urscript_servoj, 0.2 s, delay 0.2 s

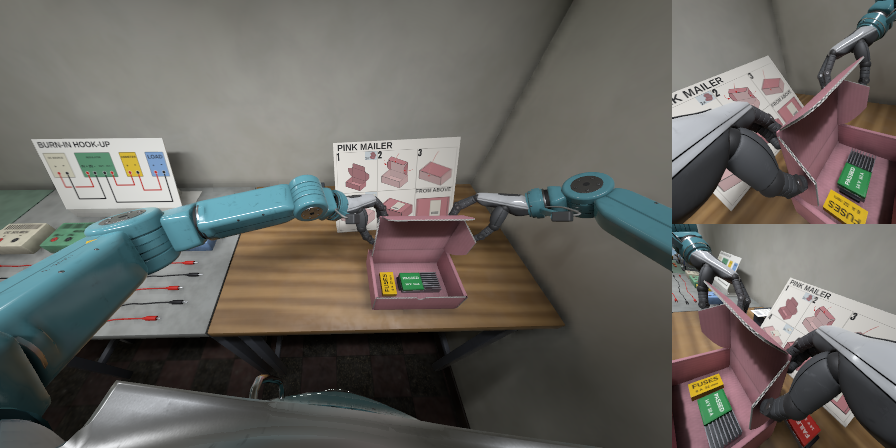R joints 67 55 -73 70 129 -58 -37, 513 -274 1068, -23 45 -86, 77 63 12, 51, tips 15 14 125, 21 79 125, 4 79 126. L joints 65 25 -78 96 51 -41 57, 487 -56 1067, -11 -50 -86, -90 42 -12, 51, tips 14 -13 124, 21 -80 125, 4 -79 125. Torso joints 444. Base. Head 6 48. Camera 108 8 1499, 66 7 -74, 11 -99 0
servoj([1.1613, 0.9652, -1.2760, 1.2172, 2.2495, -1.0050, -0.6469]) # right
rq_move(120) # right
set_thumb([0.015, 0.014, 0.125]) # right
set_index([0.021, 0.079, 0.125]) # right
set_middle([0.004, 0.079, 0.126]) # right
servoj([1.1271, 0.4377, -1.3544, 1.6692, 0.8851, -0.7241, 0.9913]) # left
rq_move(119) # left
set_thumb([0.014, -0.013, 0.124]) # left
set_index([0.021, -0.080, 0.125]) # left
set_middle([0.004, -0.079, 0.125]) # left
set_torso([0.444])
set_base([0.000, 0.000, 0.0000])
set_head([0.1061, 0.8386])

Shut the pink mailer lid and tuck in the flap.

servoj([1.1488, 0.9698, -1.2761, 1.2957, 2.2244, -0.9579, -0.6191]) # right
rq_move(126) # right
set_thumb([0.016, 0.016, 0.125]) # right
servoj([1.1304, 0.3829, -1.3595, 1.6351, 0.8675, -0.7252, 0.9831]) # left
rq_move(135) # left
set_thumb([0.015, -0.019, 0.124]) # left
set_index([0.021, -0.076, 0.125]) # left
set_middle([0.004, -0.077, 0.125]) # left
set_base([0.000, 0.000, -0.0001])
set_head([0.1037, 0.8396])
